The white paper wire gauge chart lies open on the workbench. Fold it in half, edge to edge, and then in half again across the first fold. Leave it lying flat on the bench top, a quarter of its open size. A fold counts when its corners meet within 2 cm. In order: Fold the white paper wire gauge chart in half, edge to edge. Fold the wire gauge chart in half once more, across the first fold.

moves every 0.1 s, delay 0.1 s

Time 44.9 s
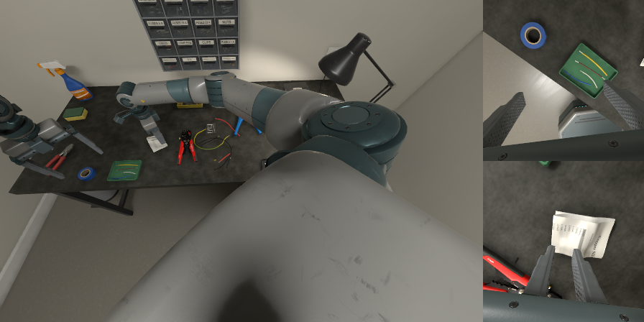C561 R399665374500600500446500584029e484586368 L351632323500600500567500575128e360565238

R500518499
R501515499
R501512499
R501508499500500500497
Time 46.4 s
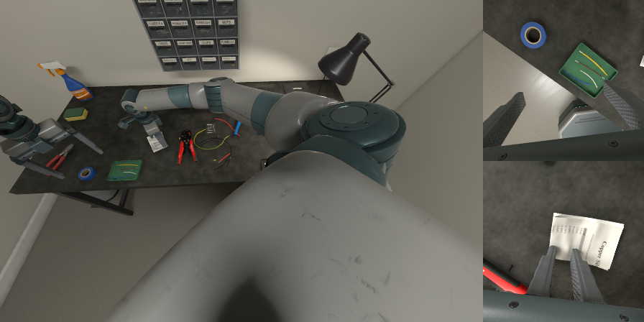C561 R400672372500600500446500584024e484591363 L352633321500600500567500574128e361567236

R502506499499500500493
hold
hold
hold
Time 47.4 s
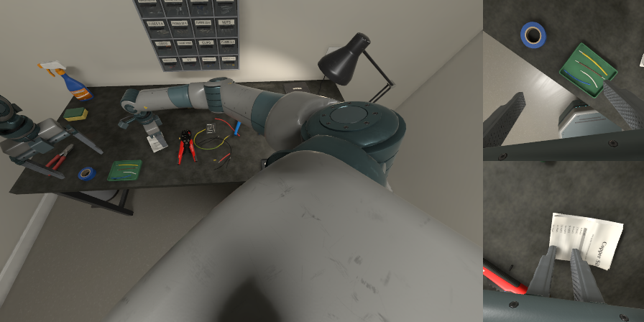C561 R400673372500600500446500584024e484591363 L352633321500600500567500574128e361567236

R502504499500500500506
R502499500
R502493501500500500509
R502484502
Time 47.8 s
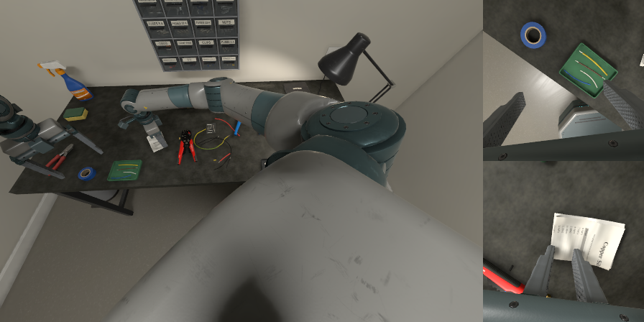C561 R400672371500600500446500584038e484591364 L352634321500600500567500574128e361567236

R501478502500500500504
R501476502
R502482501
R501489501
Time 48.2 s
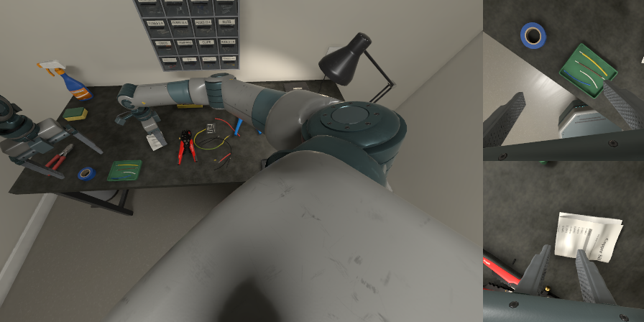C561 R399665375500600500446500584042e484587368 L351632323500600500567500575128e360565238

hold
hold
hold
hold
R501501501
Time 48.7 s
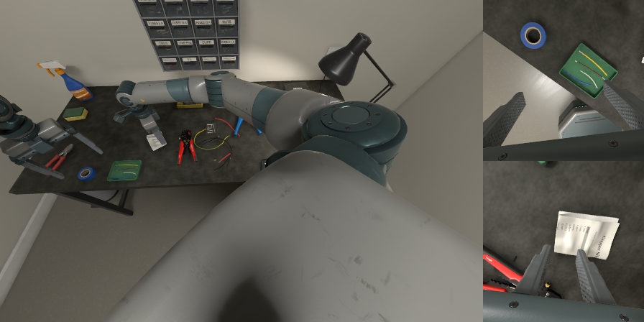C561 R399664375500600500446500584042e484586368 L351632323500600500567500575128e360565238

R500505503
R500510506
R499514507
R500515505
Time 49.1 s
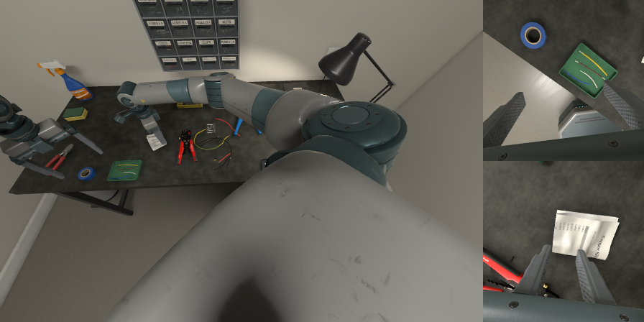C561 R399666376500600500446500584042e483586368 L351632323500600500567500575128e360565238

R500515503
R501514501
R500514500
R500513499
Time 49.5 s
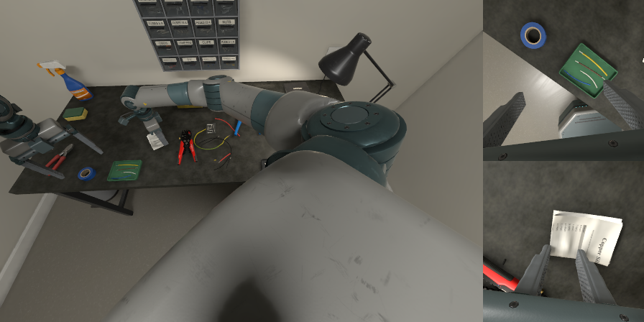C561 R398670378500600500446500584042e482588366 L351632323500600500567500575128e360565238

R501511498
R502511498
hold
hold
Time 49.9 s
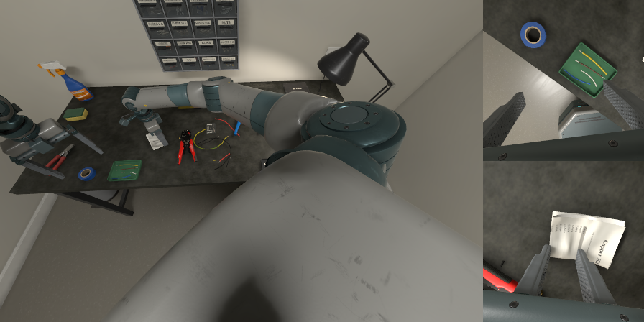C561 R399675377500600501447499585042e483592364 L351635323500600500568500573128e359569239

hold
hold
R502511498500499500497
hold
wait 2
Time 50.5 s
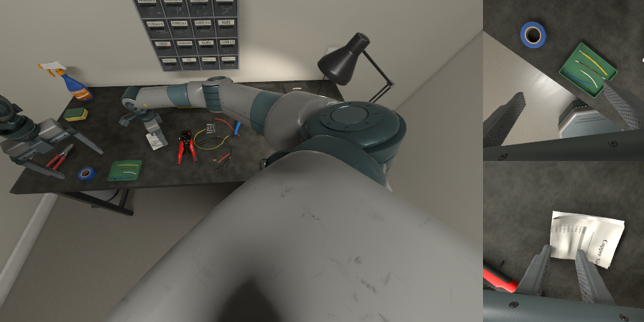C561 R399675377499600501447499585041e483592364 L351635323500600500568500573128e359569239

R502511499500500499496
hold
hold
hold
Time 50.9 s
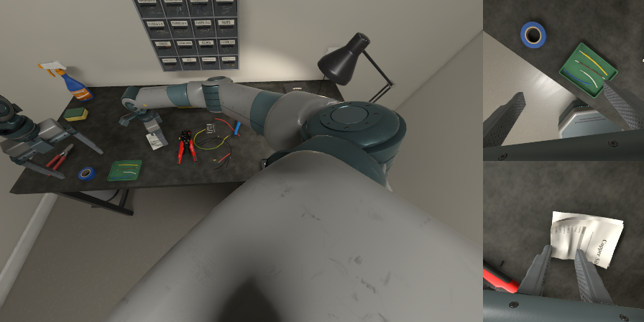C561 R399675377500600501447499585038e482592364 L351635323500600500568500573128e359569239

hold
L503502504502503499492
R503511498499500500505 L507505507505507498477
L511510512509513497500
R503511498 L514513515512517497485
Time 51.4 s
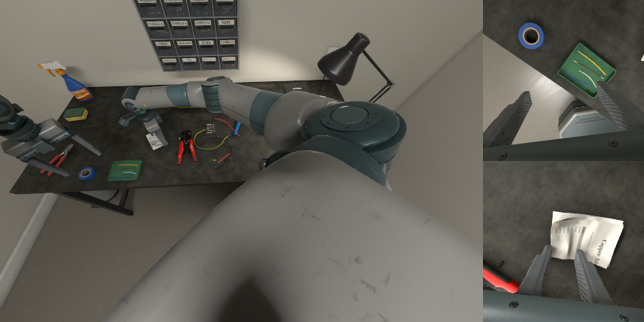C561 R399675377500600501447499585041e482592364 L352636324501600501570499572105e359570239

L517515518514519497500
L517515519515520497485
L517515519515520498500
L517515520516520498485
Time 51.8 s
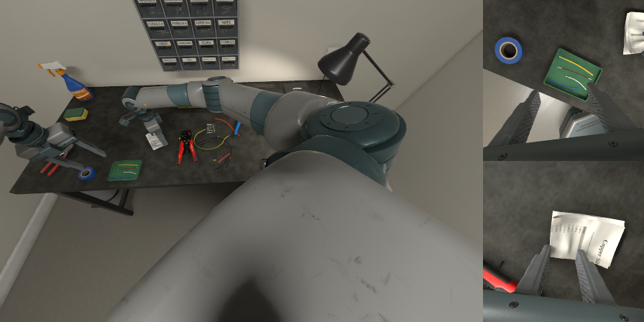C561 R399673376499600500445499584041e482590363 L357638327505599514581487557075e361573233

L518515520516520499500
L518516520516520500486
L518516520517520501500
L518515520517520502486
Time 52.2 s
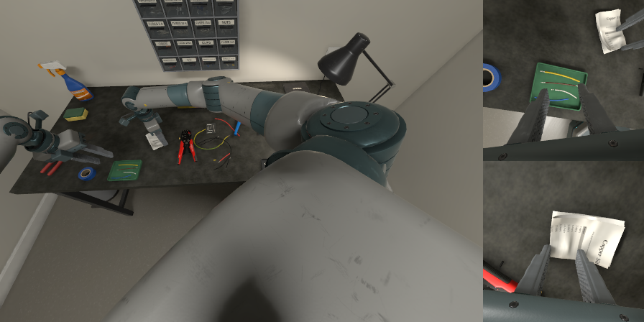C561 R399673376499600500445499584041e482590363 L362643333512595529591478536046e361579229

L518516520518519502500e504520491
L519516521518519503487e506521493
L520516522518518504500
L521516523518518505489
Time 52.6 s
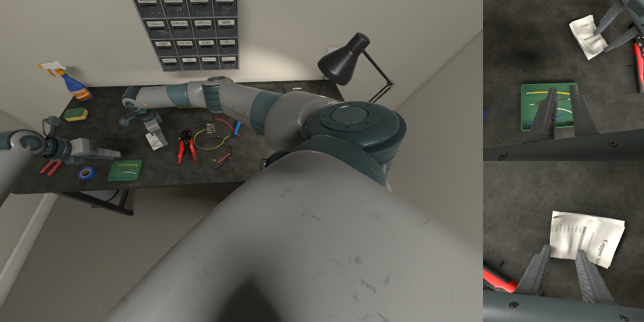C561 R399673376499600500445499584042e482590363 L368648339517589543596476511019e362586226

L522515525519517505500
L523516526519516506493
L525516527518515506500
L525515528517514506500
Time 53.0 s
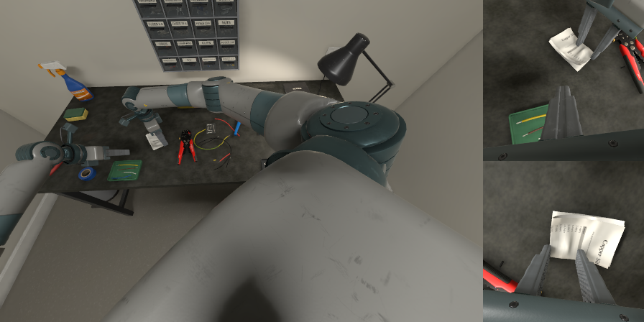C561 R399675377499600500447499585041e483593364 L375655349523580555597481486000e364596227

L525513529515512506500
L525512528513510505500
L525510527512509505500
L524510526511508504500
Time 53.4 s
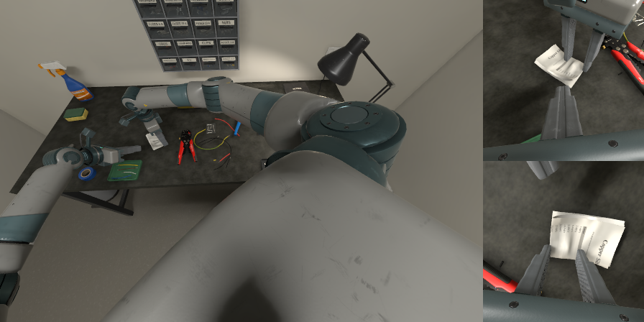C561 R399675377499600500447499585041e482593364 L382660358527571564595491470000e369603230

L521508523509506504500
L517507519507504503500
L510503512505503502500
L505502506
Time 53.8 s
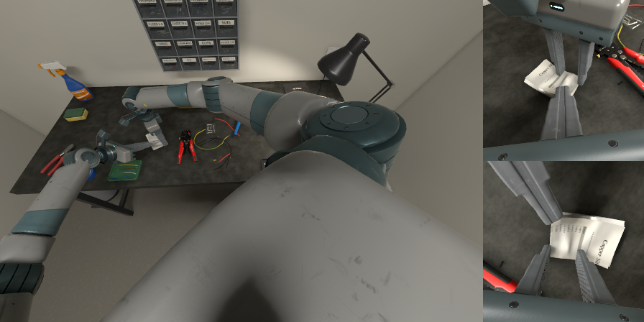C561 R399675377499600500447499585041e482593364 L389663365530566569593498462000e374608234

hold
hold
hold
L501500500
hold
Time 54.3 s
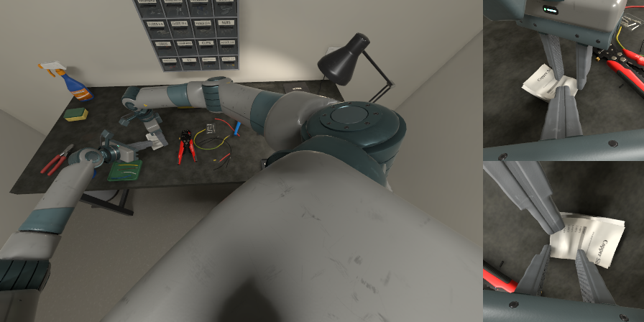C561 R399675377499600500447499585041e482593364 L391663366530564570592500461000e375609235

hold
hold
L501500500
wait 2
L502503501
L502506501
L503511502
L503514502
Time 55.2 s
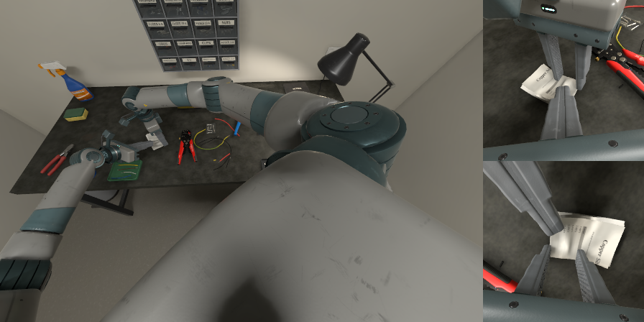C561 R399675377499600500447499585041e482593364 L391664367530564570592499461000e375610235

L502515501e505504504
L501515500
L500513499
L500510499
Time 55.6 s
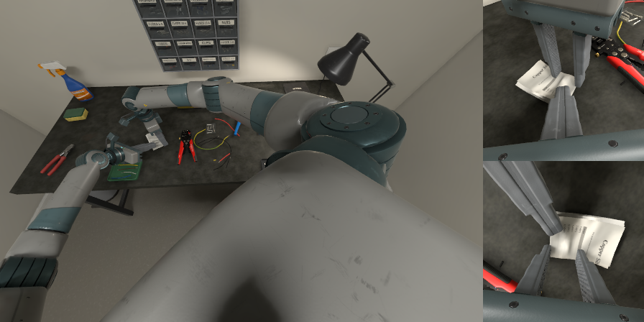C561 R399675377499600500447499585042e482593364 L392668367531564570592499461000e377611236

L501507499
L501504499
hold
hold
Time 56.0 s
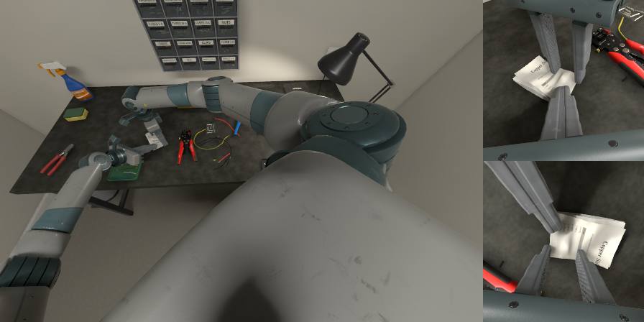C561 R399675377499600500447499585042e482592364 L392671367530564571592500461000e378612236

R503511498500500499497
hold
hold
hold
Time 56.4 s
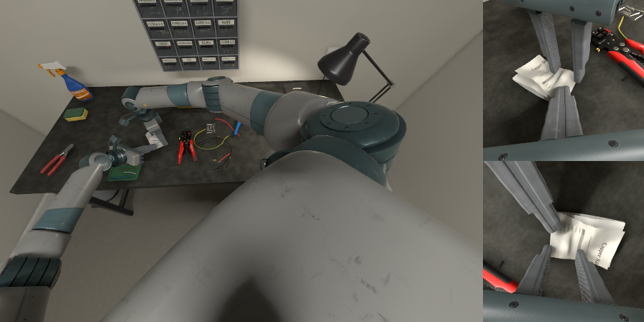C561 R399675377499600501447499585040e482592364 L392671367530564570592500461000e378612236

R503511498500500499494
hold
hold
hold
hold
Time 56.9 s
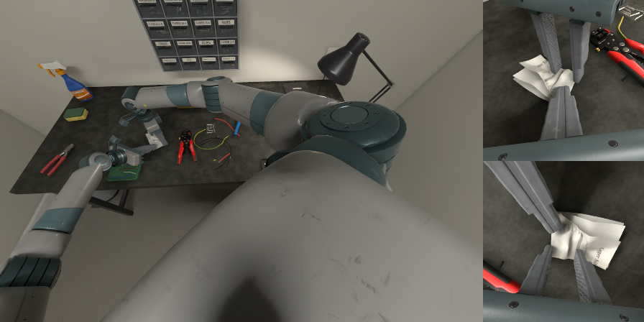C561 R399675377500600501447499585036e482592364 L392671367530564570592500461000e378612236

hold
R503511499499500500503 L500495500
R503511499499500500508 L500491500500500500510
L500484501500501501506
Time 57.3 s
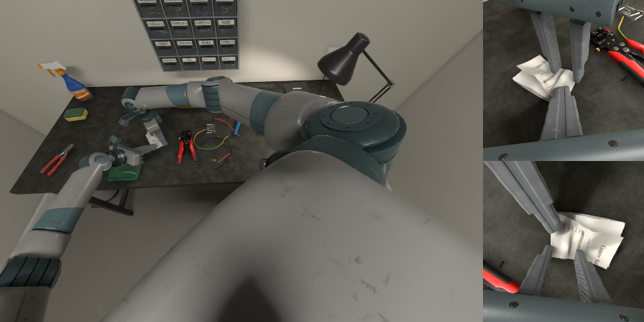C561 R399675377499600501447499585038e482592364 L392671367530564570592499461000e378612236

L499481501500503501505
L497484504499509501500
L496489507499515500514
L495494509499519500500
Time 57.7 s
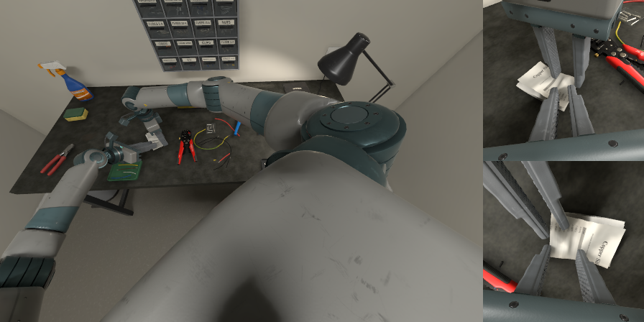C561 R399675377499600500447499585042e483592364 L391666367532565569591500458015e376610236

L496496510500521500507
L496497509501519500500
L498498507501516499500
hold
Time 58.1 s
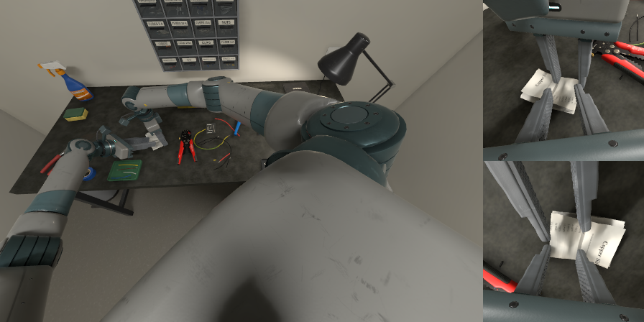C561 R399675377499600500447499585042e483592364 L390665370546565561580500440036e381605248

hold
L501500500500502500500
hold
hold
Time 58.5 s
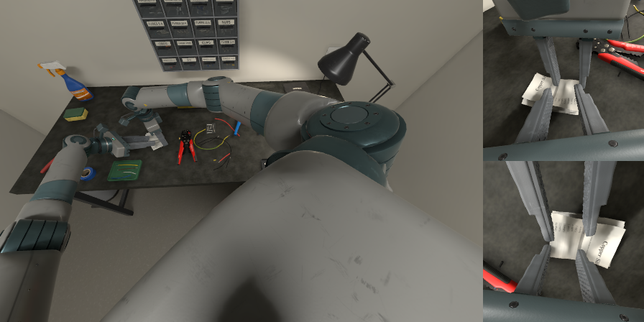C561 R399675377499600500447499585042e483592364 L389665371551564557575499433036e384603254

hold
L500502500
L500506500
L500510500
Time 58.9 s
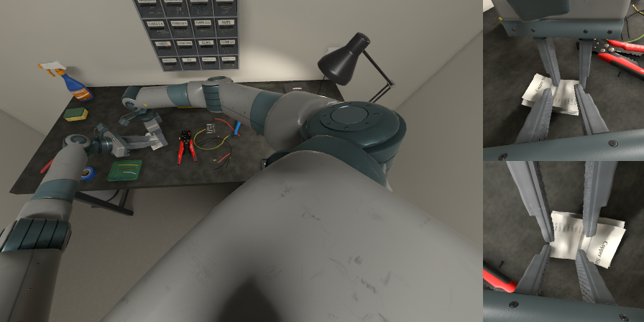C561 R399675377499600500447499585042e483592364 L390665371551564557574500433036e384602255

L500513500
L500513500
L500513500
L500511500
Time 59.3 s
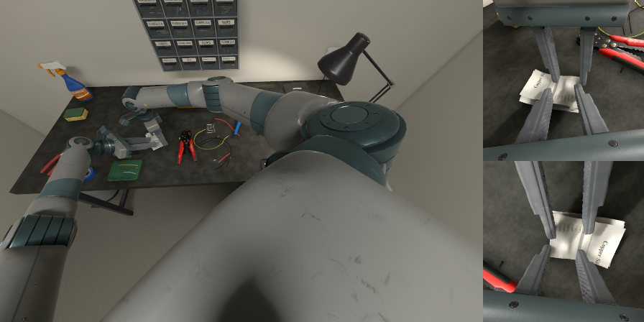C561 R399675377499600500447499585042e483592364 L389669371552564557574499433036e386603257

L500508499
L500505499
hold
hold
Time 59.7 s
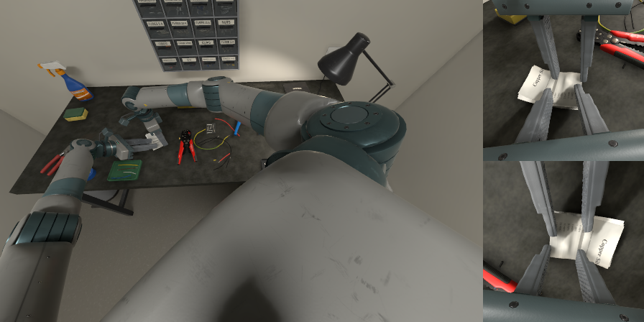C561 R399675377499600500447499585042e483592364 L389671371552564557574499433036e388603259

hold
R504511498500501499497
hold
hold
R503511498500500499497
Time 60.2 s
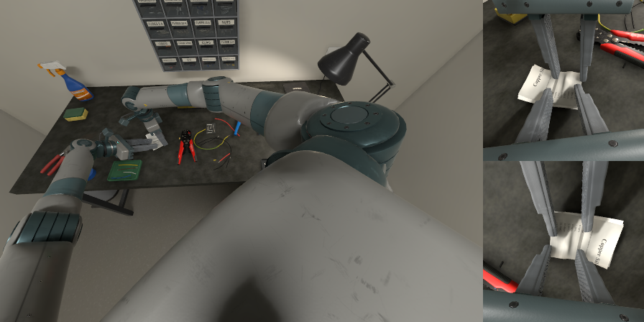C561 R399675377499600500447499585040e483592364 L389672371551564557574499433036e388603259

R503511498500500499494
hold
hold
hold
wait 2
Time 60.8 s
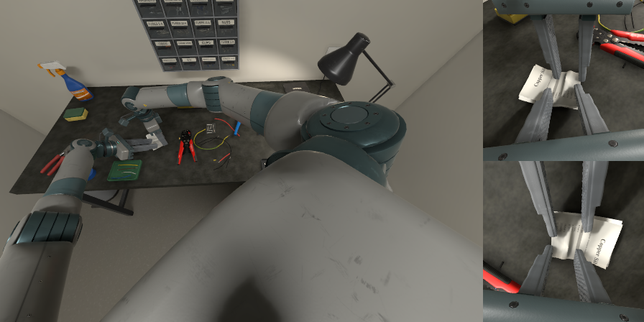C561 R399675377499600501447499585036e482592364 L389672371551564557574500433036e388603259

hold
L500499498
hold
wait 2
R504511499500500499495
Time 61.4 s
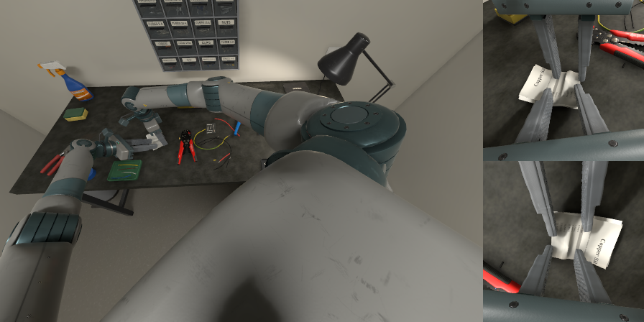C561 R399675377499600501447499585035e482592364 L389671371551564557574500433036e388603259

hold
hold
hold
R504511499500500499494
hold
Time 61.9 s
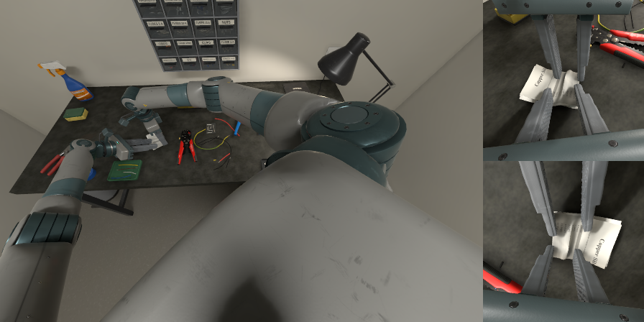C561 R399675377499600501447499585032e483592364 L389671371552564557574500433036e388603259

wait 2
R504506498
R504500499
R503490499499500499500
R503479499499500499523 L501498499
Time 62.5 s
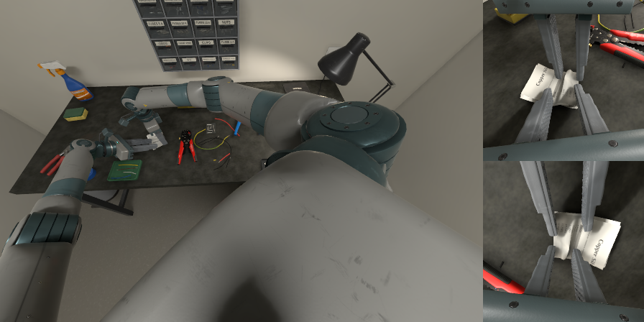C561 R399672375499600501446499584027e483590363 L389670369551564558575499434036e390601257

R501466500 L500494497
R498456500500500500539 L500489495
R496451501 L498482493
R495451501500500500521 L496478492501500500510
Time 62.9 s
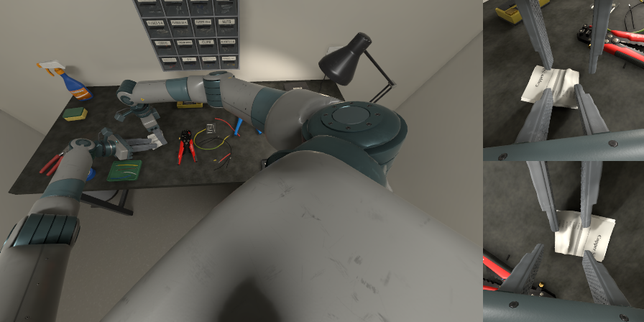C561 R398663377500600500445500584079e483585368 L388667371550564558576499435036e388600257

R495455502 L493474489e483492486
R496463502 L489473485500500500519e480491483
R498475501 L486472481
L483472477500500500518
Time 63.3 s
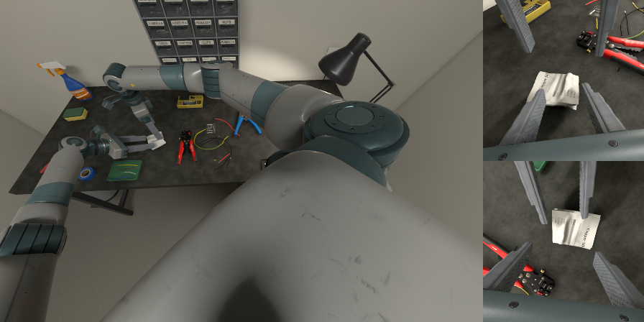C561 R396649379500600500445500584100e482578370 L385660369550564558576500435062e382599251

L481472475
L480472474500500500510
L482476476
L485480480
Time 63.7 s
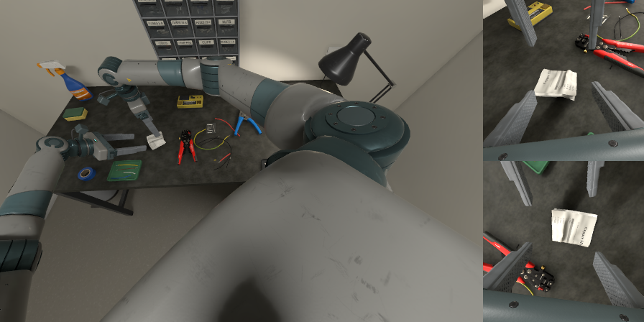C561 R396646379500600500445500584100e481576371 L379652362550564558576500435090e375596243

L491487487
hold
hold
L500498498
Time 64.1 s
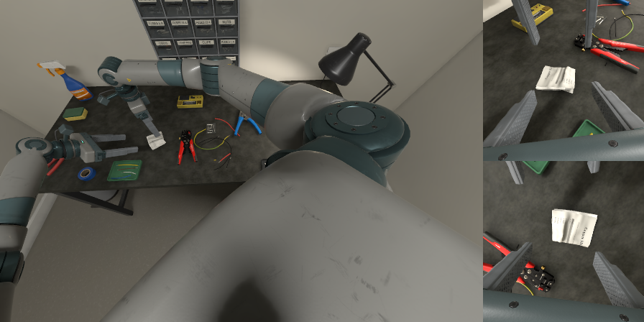C561 R396646379500600500445500584100e481576371 L376647357550565558576500435090e371595238

hold
hold
hold
hold
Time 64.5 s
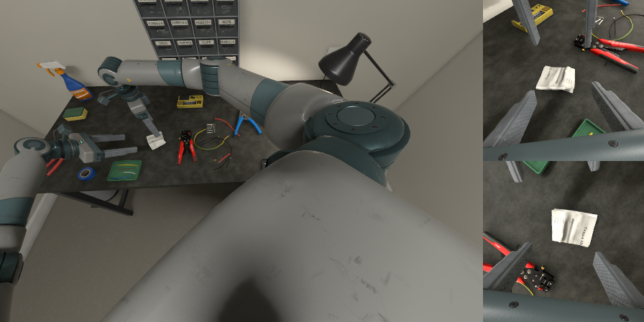C561 R396646379500600500445500584100e481576371 L375647357550564558576500435090e371595238

hold
hold
hold
hold
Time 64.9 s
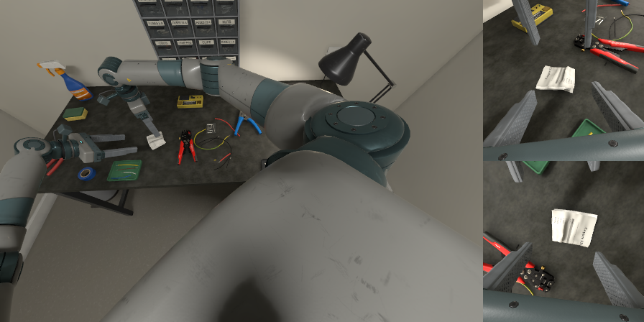C561 R396646379500600500445500584100e481576371 L375647357550564558576500435090e371595238

done
